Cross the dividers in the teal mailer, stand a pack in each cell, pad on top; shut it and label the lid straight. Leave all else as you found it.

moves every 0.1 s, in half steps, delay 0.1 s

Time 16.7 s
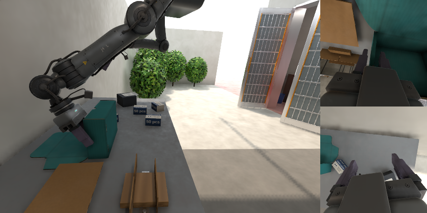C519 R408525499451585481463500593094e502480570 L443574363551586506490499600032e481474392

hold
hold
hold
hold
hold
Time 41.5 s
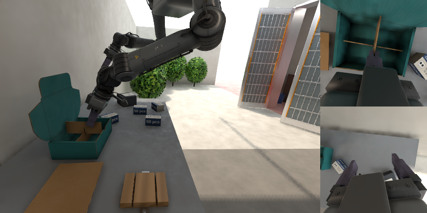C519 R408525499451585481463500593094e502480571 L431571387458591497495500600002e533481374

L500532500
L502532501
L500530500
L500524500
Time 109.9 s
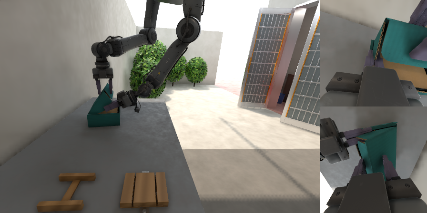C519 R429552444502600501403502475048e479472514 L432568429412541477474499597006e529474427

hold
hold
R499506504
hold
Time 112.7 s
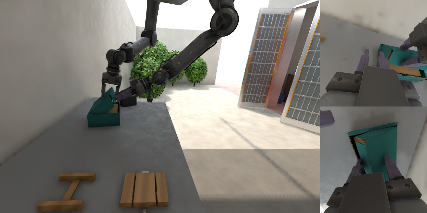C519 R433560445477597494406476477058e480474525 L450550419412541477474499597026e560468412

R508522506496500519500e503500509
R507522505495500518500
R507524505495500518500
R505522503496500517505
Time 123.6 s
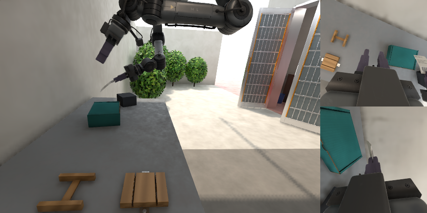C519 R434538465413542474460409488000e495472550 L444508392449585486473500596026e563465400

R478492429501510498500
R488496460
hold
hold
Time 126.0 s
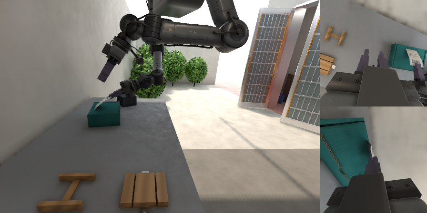C519 R431559453412542478460409490000e495491530 L444525392449585486473500596026e563482400

R511524502
R513524502
R512526503
R511526502
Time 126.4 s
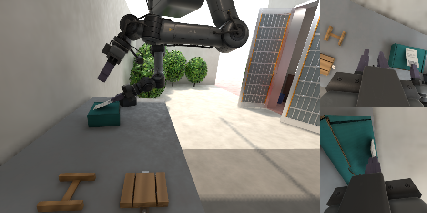C519 R434566454412542478459409490000e497490526 L444525392449585486473500596026e563482400

R509524501
R506520502
R504518501500500500510
R502510501500500500507
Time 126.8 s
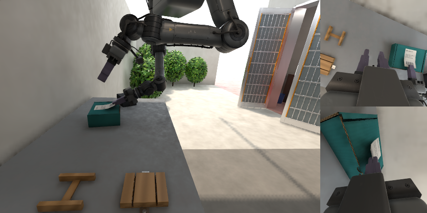C519 R435570454412542478460409490000e498490521 L444525392449585486473500596026e563482400

R500500500501500498509
R499496502
R497496501500500500510
R497496501
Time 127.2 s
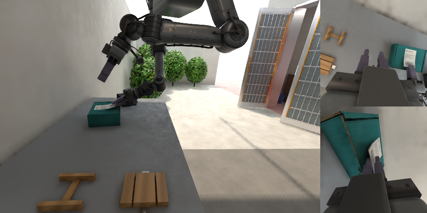C519 R435570454412542478459409490012e498490522 L444525392449585486473500596026e563482400

R497496501
hold
hold
hold
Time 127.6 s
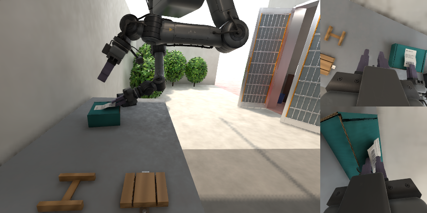C519 R435570454412542478459409490014e498490523 L444525392449585486473500596026e563482400

R508500503
R518498505
R525498505
R527498506
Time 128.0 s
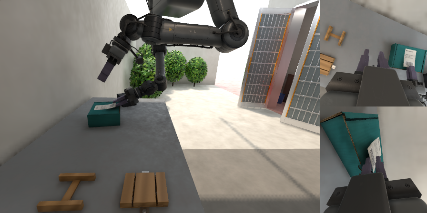C519 R437569455412542478459409490014e499490523 L444525392449585486473500596026e563482400

R530494506
R532488507501500498500
R524484507502500489500
R512482503506500477495
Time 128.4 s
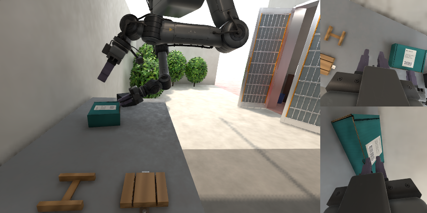C519 R444567456413545479456411489014e503490528 L445525392449585486473500596026e563482400

R494496501510500461500e479504551
R481510496513500446494
R471514492515500440500
R475514490514500437500
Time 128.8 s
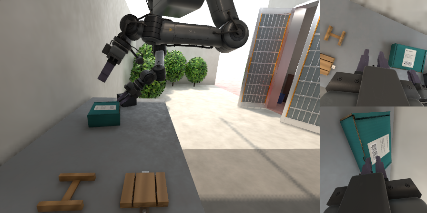C519 R441568456436575484427434482007e498490536 L444525392449585486473500596026e563482400

R477514491515500435493
R477512494516500438500
R481510496514500444500
R487510498511500452500
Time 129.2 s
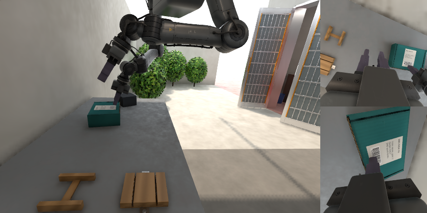C519 R436570454475597494406475477000e492491530 L444525392449585486473500596026e563482400

R493514500509500470500
R496516499505500486500
R500518500
R500516500
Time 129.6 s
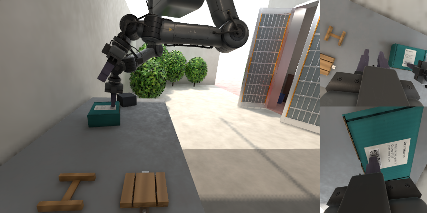C519 R435573454490599498403490476000e491491523 L444525392449585486473500596026e563482400

R494500498
R485486497
R467486492
R452494489
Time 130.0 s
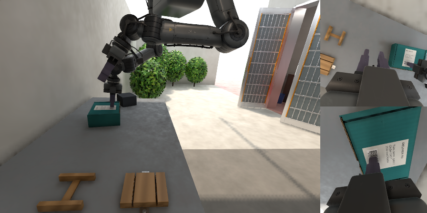C519 R433573454490599498403489476000e490491522 L444525392449585486473500596026e563482400

R459502489
R476508493
R492514497
R496512499
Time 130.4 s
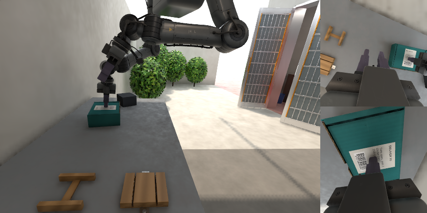C519 R425574452490599498403490476000e485490518 L444525392449585486473500596026e563482400

R494496498
R485486497
R467486492
R455494488
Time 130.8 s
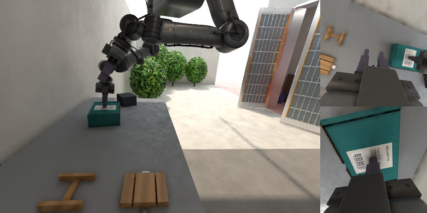C519 R423572451490599498403489476000e484490517 L444525392449585486473500596026e563482400

R460502487
R476508493
R491514499
R497512501
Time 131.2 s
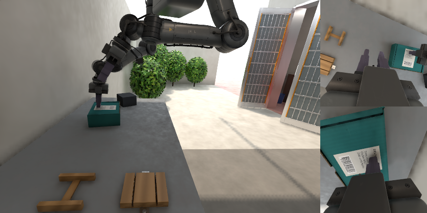C519 R416573449490599498403489476000e479489513 L444525392449585486473500596026e563482400

R500496500
R500482500
R500470500
R499470502
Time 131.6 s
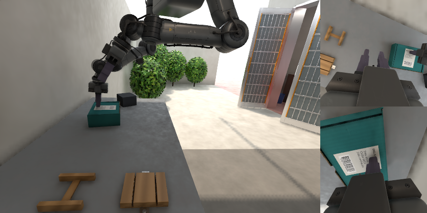C519 R415570449490599498403489476000e479489514 L444525392449585486473500596026e563482400

R500482500
R500494500
hold
hold
R511488520498500506511e522506525
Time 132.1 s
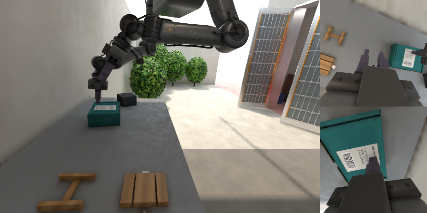C519 R415568449490599498403489476000e479489515 L444525392449585486473500596026e563482400

R525478541497500512527
R539472560497500515500
R541466567496500517540
R543464568495500518536
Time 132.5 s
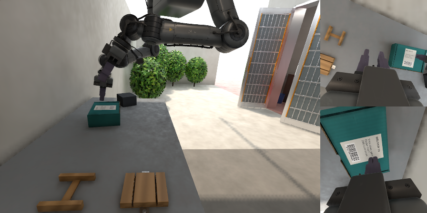C519 R420564457482598496405482476008e485491526 L445525392449585486473500596026e563482400

R546464570495500518537
R545464572496500517500
R542464570496500517519
R536468561496500517500e505474585
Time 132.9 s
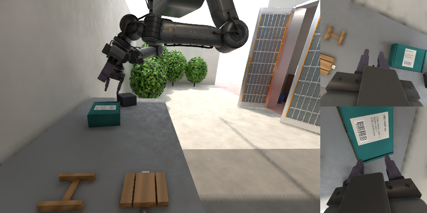C519 R430555472469595492408468477059e491489550 L445525392449585486473500596026e563482400

R529474549498500513500e505478564
R518486527e501486534
R506496509501500503500e499496512
Re499500502
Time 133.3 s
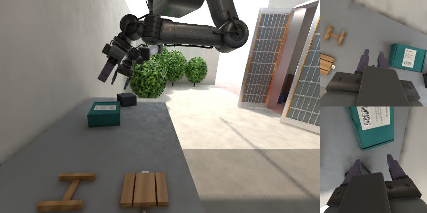C519 R436550483461591490411459478070e492484564 L445525392449585486473500596026e563482400

hold
hold
hold
hold
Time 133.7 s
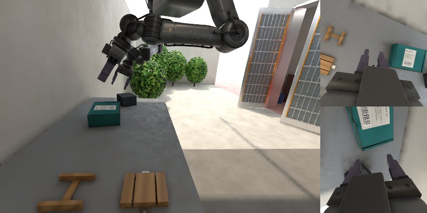C519 R436550483460591490412459478070e492484564 L444525392449585486473500596026e563482400

hold
hold
hold
hold
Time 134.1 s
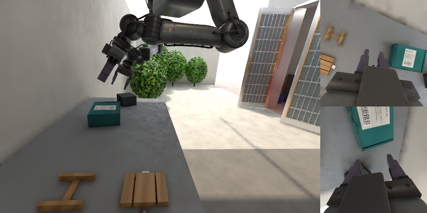C519 R436550483460591490412459478070e492484564 L444525392449585486473500596026e563482400

done
